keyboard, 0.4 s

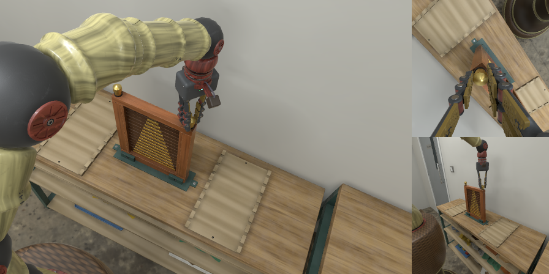R 47 734 542, -1 100 0, -87 -1 -50, 24. Base. Camera 1103, 10 83 55, 99 -12 0

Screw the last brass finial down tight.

> w1 e48 x10
